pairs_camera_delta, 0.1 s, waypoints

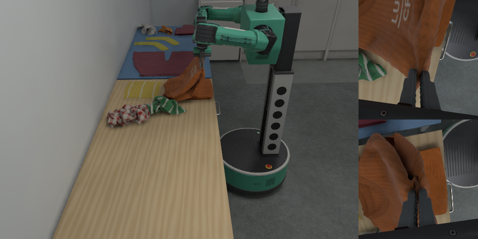R 149 -474 2211, 2 82 57, 100 -1 -3, 4. L 146 -344 2025, 3 82 57, 100 -1 -3, 7. Base. Camera 1896, -3 -82 -57

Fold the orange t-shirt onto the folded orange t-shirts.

R: position x=+0 y=-22 z=-17 rotation rx=+0.0 ry=+0.7 rz=+0.3 grip=-2 | L: position x=+0 y=-23 z=-17 rotation rx=+0.3 ry=-0.2 rz=-0.2 grip=+1 | base forward=+0 left=+0 turn_left=+0.0
